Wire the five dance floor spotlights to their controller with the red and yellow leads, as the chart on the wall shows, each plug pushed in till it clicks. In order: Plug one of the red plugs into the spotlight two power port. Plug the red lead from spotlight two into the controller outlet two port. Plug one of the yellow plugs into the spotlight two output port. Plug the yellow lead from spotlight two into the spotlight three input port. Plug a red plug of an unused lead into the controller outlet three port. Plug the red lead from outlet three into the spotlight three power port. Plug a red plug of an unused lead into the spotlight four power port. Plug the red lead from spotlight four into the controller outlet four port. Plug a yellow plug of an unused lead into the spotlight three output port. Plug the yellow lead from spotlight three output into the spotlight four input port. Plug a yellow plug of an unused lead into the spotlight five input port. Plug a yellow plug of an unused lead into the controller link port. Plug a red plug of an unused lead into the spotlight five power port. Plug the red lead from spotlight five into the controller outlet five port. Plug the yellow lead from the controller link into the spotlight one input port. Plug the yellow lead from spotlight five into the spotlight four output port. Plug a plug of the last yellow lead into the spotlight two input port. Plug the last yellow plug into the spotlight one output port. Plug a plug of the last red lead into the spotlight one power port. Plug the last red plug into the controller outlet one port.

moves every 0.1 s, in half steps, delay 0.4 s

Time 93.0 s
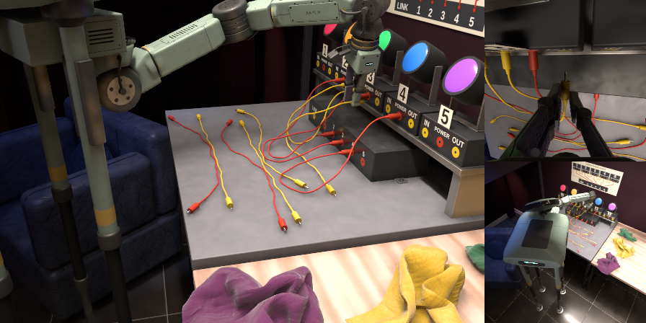C526 R575590524502596527519526405012e496546552

hold
R503498501
R506498504
R511500504
R511500504
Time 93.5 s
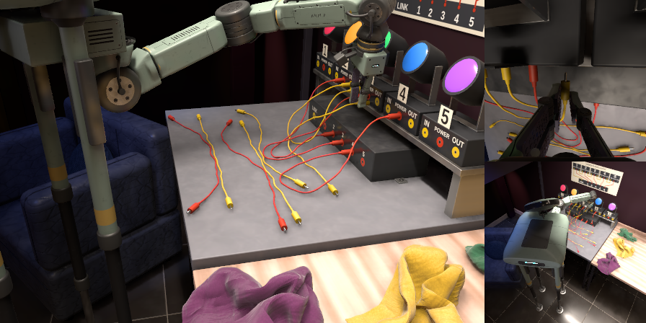C526 R578591525502596527519526405012e497547550

R512500501
R512500501
R512500503499500498500
R512500503
R512500503
